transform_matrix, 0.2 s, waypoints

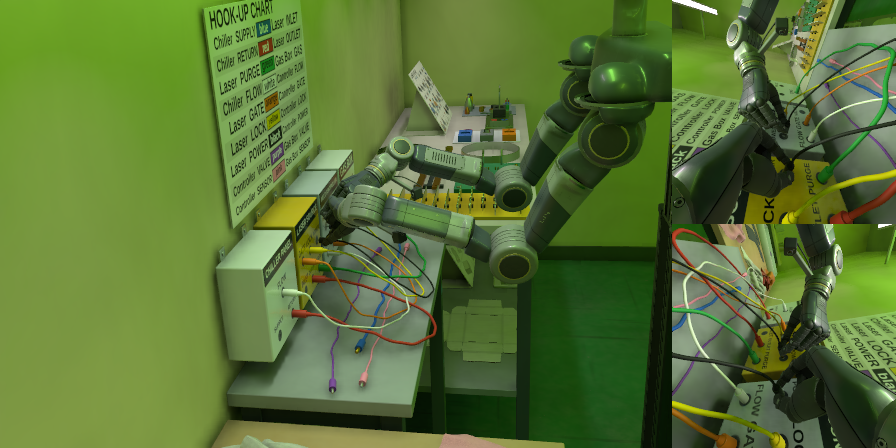R 646 -48 154, 68 19 -71, 1 96 27, 1, tips 14 35 124, 19 57 125, 7 45 62, -10 43 56, -22 42 51. L 644 47 154, 65 -21 -73, 1 96 -27, 1, tips 13 -35 125, 16 -56 126, 7 -45 62, -10 -43 56, -22 -42 51. Base. Camera 266 1499 730, 23 -91 -34, -97 -21 -8
right matrix: -0.736 0.014 0.677 0.646 0.196 0.962 0.192 -0.048 -0.649 0.274 -0.710 0.154; gripper: 0.001; thumb: 0.014 0.035 0.124; index: 0.019 0.057 0.125; middle: 0.007 0.045 0.062; ring: -0.010 0.043 0.056; little: -0.022 0.042 0.051
left matrix: -0.760 0.008 0.650 0.644 -0.172 0.962 -0.213 0.047 -0.627 -0.273 -0.729 0.154; gripper: 0.001; thumb: 0.013 -0.035 0.125; index: 0.016 -0.056 0.126; middle: 0.007 -0.045 0.062; ring: -0.010 -0.043 0.056; little: -0.022 -0.042 0.051
base: 0.000 0.000 0.000

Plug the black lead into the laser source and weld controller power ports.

right matrix: -0.736 0.013 0.677 0.651 0.194 0.962 0.192 -0.046 -0.649 0.273 -0.710 0.154; gripper: 0.000; thumb: 0.019 0.066 0.109; index: 0.021 0.029 0.109; little: -0.021 0.041 0.051
left matrix: -0.750 -0.001 0.661 0.650 -0.178 0.963 -0.201 0.047 -0.637 -0.269 -0.723 0.154; gripper: 0.000; thumb: 0.019 -0.070 0.108; index: 0.023 -0.023 0.108; little: -0.021 -0.042 0.051
